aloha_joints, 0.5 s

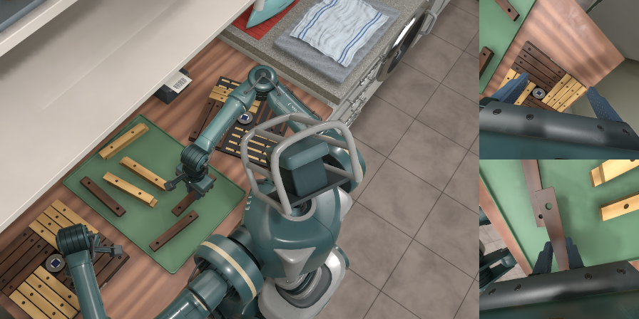R joints 98 9 -99 107 -85 80 6, 339 41 926, 1 0 -100, 100 4 1, 25. L joints 8 88 18 115 -81 114 -121, 321 432 1058, 0 0 -100, -53 85 0, 110. Torso joints 370. Base. Camera -206 563 2399, 31 -41 -86, -73 -68 6
[0.137, 1.528, 0.308, 2.015, -1.410, 1.992, -2.105, 1.00, 1.707, 0.151, -1.731, 1.873, -1.490, 1.395, 0.097, 0.23, 0.370, 0.000, 0.000, 0.000]

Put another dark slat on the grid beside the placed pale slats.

[0.137, 1.529, 0.308, 2.016, -1.409, 1.992, -2.104, 1.00, 1.733, 0.570, -1.783, 2.076, -1.515, 1.397, -0.227, 0.00, 0.370, 0.000, 0.000, 0.000]
